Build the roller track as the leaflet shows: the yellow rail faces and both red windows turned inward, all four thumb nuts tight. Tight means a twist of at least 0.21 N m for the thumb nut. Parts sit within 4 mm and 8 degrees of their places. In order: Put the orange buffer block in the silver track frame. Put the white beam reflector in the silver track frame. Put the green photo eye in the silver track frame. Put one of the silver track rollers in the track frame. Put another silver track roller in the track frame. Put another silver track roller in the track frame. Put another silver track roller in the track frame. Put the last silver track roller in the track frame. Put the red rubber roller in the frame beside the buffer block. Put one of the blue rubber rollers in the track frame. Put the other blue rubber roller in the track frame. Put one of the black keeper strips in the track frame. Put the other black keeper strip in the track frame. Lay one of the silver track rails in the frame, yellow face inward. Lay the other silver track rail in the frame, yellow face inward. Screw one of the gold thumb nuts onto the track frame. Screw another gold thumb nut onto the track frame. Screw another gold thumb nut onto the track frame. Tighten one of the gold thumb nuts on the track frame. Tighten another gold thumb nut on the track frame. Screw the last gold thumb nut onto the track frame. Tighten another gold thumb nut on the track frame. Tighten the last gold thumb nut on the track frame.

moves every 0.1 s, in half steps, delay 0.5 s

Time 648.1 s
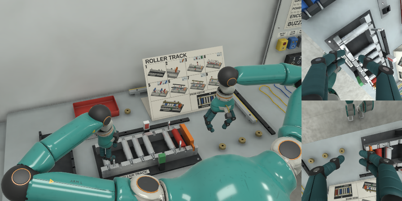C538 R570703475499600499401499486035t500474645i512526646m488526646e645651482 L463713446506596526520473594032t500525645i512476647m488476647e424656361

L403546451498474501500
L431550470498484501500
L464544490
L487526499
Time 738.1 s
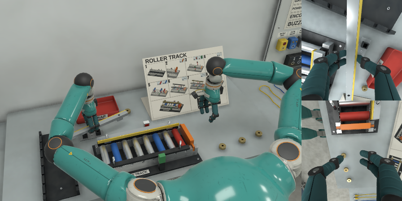C538 R563703492500600501469499595039t500471645i512528646m488527646e637654485 L441721493500600500443500582019t500518644i512482646m488482646e431679421

L608484440499516498500t500477490m500519493e498474490
L610488440499516498500e504478500
L612490439499516498500e511484513
L609498438497514499500
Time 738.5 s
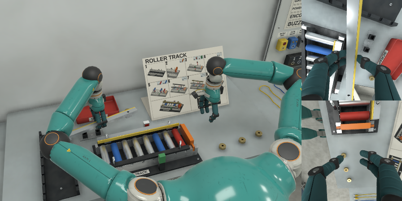C538 R563703492499600501469499595039t500471645i512528646m488527646e637654484 L453711486500600500449499586019t500518644i512482646m488482646e430671418

L608498440499514498500
L601502445499512498500t500479490i500519492m500518493
L574510459m500517493
L546516474t500479491i500518493
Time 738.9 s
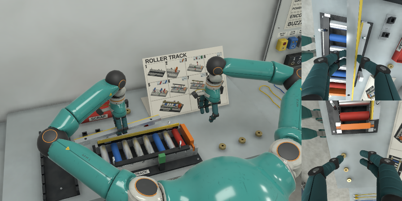C538 R563703492499600501469499595039t500471645i512528646m488527646e637654484 L476707473499600501460499592019t500518645i512482646m488482646e430666416

L521514488
L506504498
hold
L500498500500502500500
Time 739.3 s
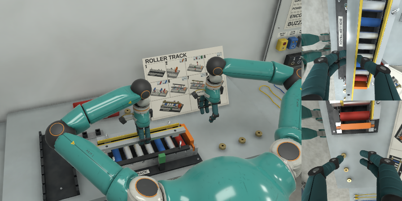C538 R563703492500600501469499595039t500471645i512528646m488527646e637654484 L499708460500600500469499595019t500518645i512482646m488482646e435665424

hold
hold
L500500500
L498504501499502498500
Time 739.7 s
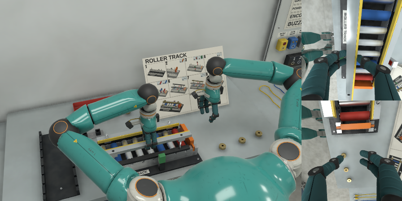C538 R563703492500600501469499595039t500471645i512528646m488527646e637654484 L502710459500600500468500595019t500518645i512482646m488482646e436665426

L498506501
L499508503
L500508500t500480491i500517493
L500508500
L500508500
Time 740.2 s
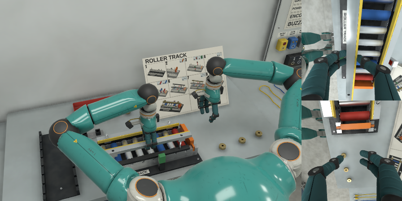C538 R563703492499600501469499595039t500471645i512528646m488527646e637654484 L502710459500600500469500595019t500518645i512482646m488482646e436666426

L500510500
L500508500
L500508500
L500508500
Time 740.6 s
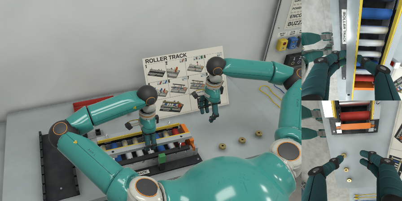C538 R563703492499600501469499595039t500471645i512528646m488527646e637654484 L501713459501600500470500595019t500518645i512482646m488482646e436667425

L500508500
L500508500
L500508500
L500506500
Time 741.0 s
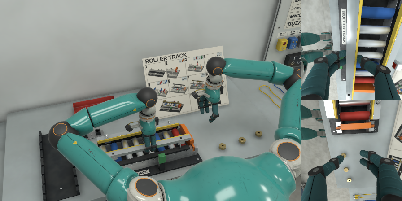C538 R563703492499600501469499595039t500471645i512528646m488527646e637654484 L501715459501600500470500595019t500518645i512482646m488482646e435668425

hold
hold
hold
L500506500
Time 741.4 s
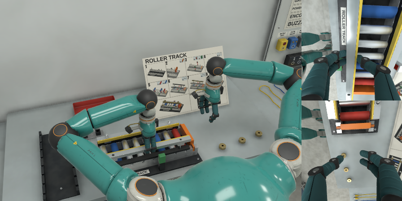C538 R563703492499600501469499595039t500471645i512528646m488527646e637654484 L501717459501600500470500595019t500518645i512482646m488482646e435670425

L500512500
L500516500
L499518498
L499520498
L497524499t500478490i500517494m500517493
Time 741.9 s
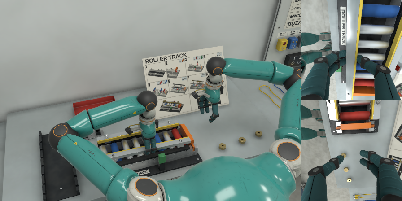C538 R563703492499600501469499595039t500471645i512528646m488527646e637654484 L501718459501600500470500595019t500518645i512482646m488482646e435670425

L497524499t500476489i500518494m500518494
Lt500475488i500519493m500519493
Li500520493
Lt500474488
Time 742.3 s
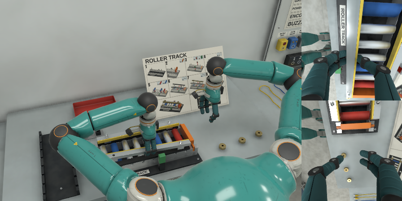C538 R563703492499600501469499595039t500471645i512528646m488527646e637654484 L502720459501600500470500595019t500518645i512483645m488482646e435671425

Lt500474487
L497522499
L497524499
L497528499
L499530498
L500522500i500522491m500521492
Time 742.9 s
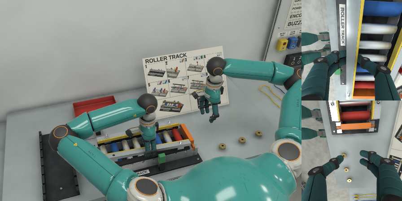C538 R563703492499600501469499595039t500471645i512528646m488527646e637654484 L502721459501600501470500595019t500518644i512482645m488482645e435672425

L500504500
Lt500476488i500521491m500520492
hold
hold
L500508500t500488495i500511496m500510497
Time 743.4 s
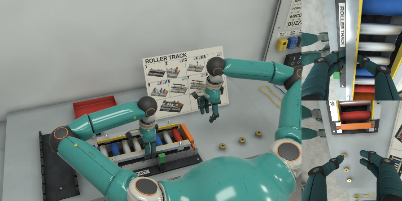C538 R563703492500600501469499595039t500471645i512528646m488527646e637654484 L501725459501600500470501595019t500517644i512481646m488482646e435674425

Lt500501500i500501500m500501500
L500508500t500501500i500499500m500499500
Lt500502500i500497500m500497500
Lt500503500i500496500m500496500
Lt500507500i500492500m500493500
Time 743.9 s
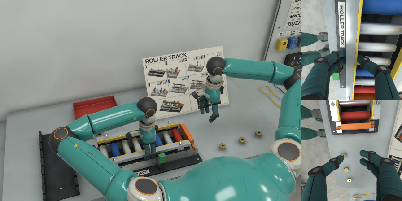C538 R563703492499600501469499595039t500471645i512528646m488527646e637654484 L501725459501600500470500595019t500518644i512482646m488482646e434674425

Lt500507501
L500500500t500505501m500495501
Lt500503501
R512500504500502500500 L500488500
